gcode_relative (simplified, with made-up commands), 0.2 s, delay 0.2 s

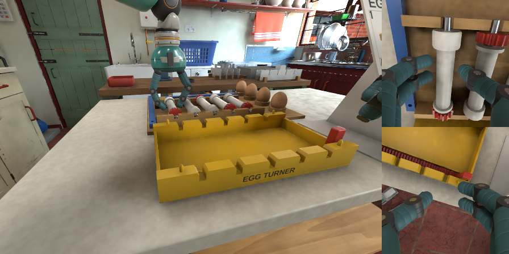R 428 -99 122, 32 23 -92, 83 -54 16, 32, tips 0 -25 145, 12 24 147, -12 24 146. L 577 253 40, 0 -1 -100, 58 -81 0, 31, tips 0 25 145, 12 -24 146, -12 -24 146. Base. Head 22 25. Camera 187 35 171, 84 34 -42, 38 -93 0

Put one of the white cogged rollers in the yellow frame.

T1 G91 G1 X0.0 Y0.0 Z0.0 A0.0 B0.0 C0.0 S32.0
T2 G91 G1 X0.0 Y0.0 Z0.0 A0.0 B0.0 C0.0 S21.6
T2 M100 (thumb) 0.0 -2.7 0.0
T2 M100 (index) 0.0 2.7 0.0
T2 M100 (middle) 0.0 2.7 0.0
